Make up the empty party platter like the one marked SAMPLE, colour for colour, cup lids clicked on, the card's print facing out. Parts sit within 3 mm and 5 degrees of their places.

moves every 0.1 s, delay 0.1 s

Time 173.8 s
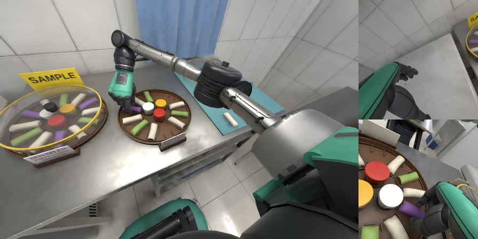C551 R462591335500600500493500400010t515531624i515565625m507545563r490543555l478542551e528542315 L366522230500600500571500429096t515512623i521394624m504394625r487393622l472396602e395532153 E474538

R500504500t500499500i500501500
Rt500499500
R501501500t500498500i500502500
Rt500497500i500502500
R500501501500500499500t500494500i500505500m500499502r500499501l500499501
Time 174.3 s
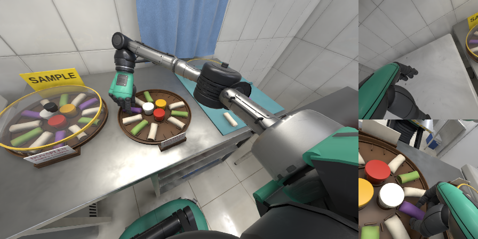C551 R461592335500600500494500400012t515529624i515566625m507545563r490543555l478542551e528543315 L366522230500600500571500429096t515512623i521394624m504394625r487393622l472396602e395532153 E474538

Rt500493500i500506500m500499505r500499502l500500503
Rt500493500i500506500m500500506r500498506l500499504
R501499500t500494500i500505500m499500506r500499504l501497504
R501490500m499500506r500499507l501498505e502492502
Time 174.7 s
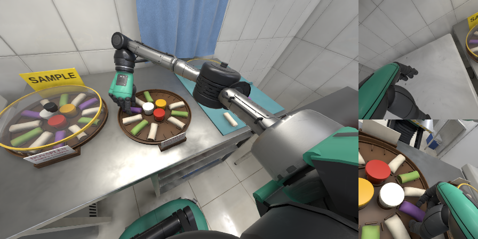C551 R461592335501600500494500400018t515524624i515571625m507544567r490542558l478541554e527543315 L366522230500600500571500429096t515512623i521394624m504394625r487393622l472396602e395532153 E474538

R502480500t501501500i500501500m500499505r500499506l501499505
R510475502500501500500t501508499i501494499m500499502r500499503l501500502
R521476505500503500500t500501500i500499500m500500502r500500502l501500501
R535480509500506500500t500501500i500499500m500500501
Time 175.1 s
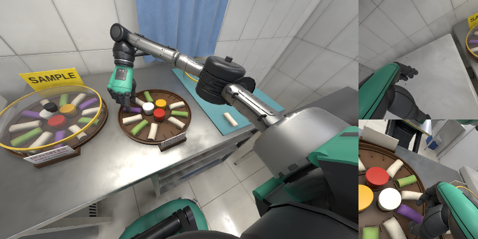C551 R463585335501600501493501400020t515523624i515573625m506543573r490540565l479539559e530539316 L366522230500600500571500429096t515512623i521394624m504394625r487393622l472396602e395532153 E474538

R547484512500509500500t500505500i500496500m500500499r500500499l500500499
R557488514499512500500t500499500i500501500m500500501r501500500l500500501e559499506
R561492515499514500500t500504499i500496499m500500499r500500499l500500499e561498501
R563496516499516500500t499495501i499502501m500500501r500500501l500500501e560500495
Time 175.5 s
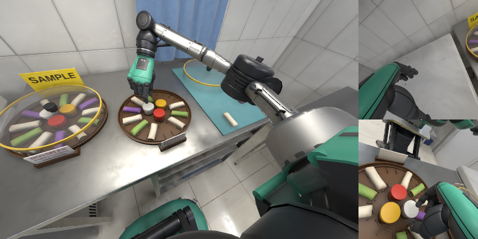C551 R482578340501600501480501402015t515527624i516570625m506543573r490540565l479539559e551539319 L366522230500600500571500429096t515512623i521394624m504394625r487393622l472396602e395532153 E474538

R563499516499517500500e557501490
R563500517499518500500t500496501e554500486
R562502516500519499500e550499482
R562502516500520499500e546497480
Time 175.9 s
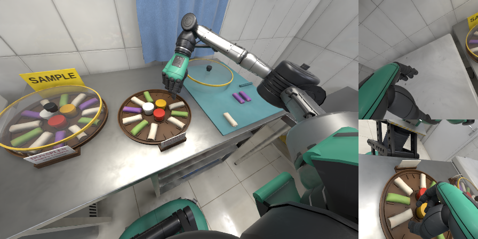C551 R509577347500600500456500410020t515523625i515572626m506543574r490540566l478539560e576539315 L366522230500600500571500429096t515512623i521394624m504394625r487393622l472396602e395532153 E474538

R562502516499520500500e541496478
R562503516499520500500e536496478
R562502517500519500500
R562503517500518499500
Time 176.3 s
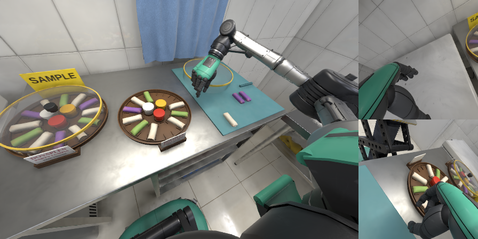C551 R536578354500600500432500427020t515522625i515572626m506543574r490540566l478539560e594537306 L366522230500600500571500429096t515512623i521394624m504394625r487393622l472396602e395532153 E474538

R562503517500517499500
R562504517500516500500
R560505516500514500500
R554505515501512499500
